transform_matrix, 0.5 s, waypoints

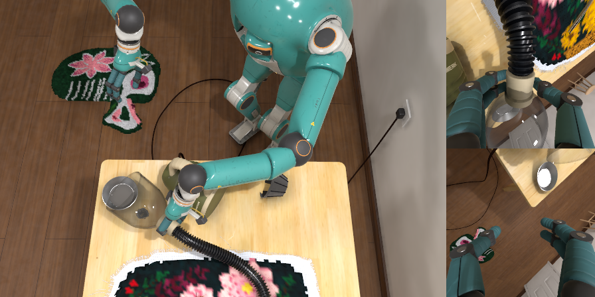R 578 -111 231, 37 10 -92, 91 16 38, 66, tips 0 -42 146, 12 41 146, -12 41 146. L 745 252 115, 41 -5 -91, 90 17 40, 34, tips 0 25 145, 12 -26 146, -12 -27 146. Camera 878 610 1354, -30 -31 -90, -72 70 0
right matrix: -0.189 0.909 0.371 0.578 0.982 0.165 0.097 -0.111 0.027 0.383 -0.924 0.231; gripper: 0.066; thumb: 0.000 -0.042 0.146; index: 0.012 0.041 0.146; middle: -0.012 0.041 0.146
left matrix: -0.131 0.901 0.413 0.745 0.984 0.168 -0.054 0.252 -0.118 0.399 -0.909 0.115; gripper: 0.034; thumb: 0.000 0.025 0.145; index: 0.012 -0.026 0.146; middle: -0.012 -0.027 0.146

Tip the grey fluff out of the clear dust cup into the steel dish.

right matrix: -0.189 0.909 0.371 0.577 0.982 0.164 0.097 -0.111 0.027 0.383 -0.923 0.231; thumb: 0.000 -0.043 0.145; index: 0.012 0.040 0.146
left matrix: -0.131 0.902 0.411 0.746 0.986 0.163 -0.044 0.244 -0.107 0.399 -0.911 0.114; gripper: 0.020; thumb: 0.000 -0.003 0.132; index: 0.012 -0.002 0.138; middle: -0.012 -0.003 0.138
